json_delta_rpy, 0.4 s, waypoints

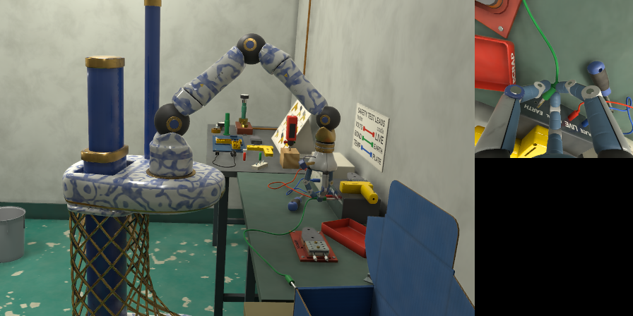R 539 29 79, -2 1 -100, -31 95 1, 11, tips 0 -15 146, 10 7 144, -11 9 145. Base. Camera 518 -1493 573, -16 96 -25, 98 17 5

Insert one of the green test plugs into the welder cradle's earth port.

{"arm": {"position": {"x": 11.1, "y": 4.5, "z": -28.7}, "rotation": {"roll": 0.0, "pitch": -0.2, "yaw": 2.1}, "grip": 0.00, "thumb": {"thumb_x": 0.0, "thumb_y": 11.6, "thumb_z": -5.8}, "index": {"index_x": -8.2, "index_y": -5.9, "index_z": -5.2}, "middle": {"middle_x": 10.7, "middle_y": -9.0, "middle_z": -7.0}}}
